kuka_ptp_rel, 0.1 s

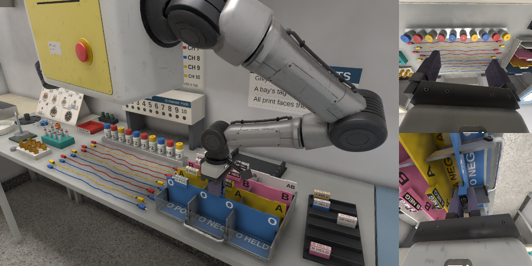R joints 46 44 -114 131 28 -77 6, 189 -169 128, 0 0 -100, -100 -9 0, 12. L joints 10 56 -14 122 61 -102 32, 393 369 310, 6 -6 -100, -6 -100 5, 94. Torso joints 606. Base. Camera -354 -528 609, 72 56 -41, 61 -79 -1

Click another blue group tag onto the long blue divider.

R: PTP_REL {A1 -0.31, A2 -0.14, A3 -0.06, A4 -0.77, A5 -0.25, A6 0.54, A7 -0.16}
R: GRIP(0.2)
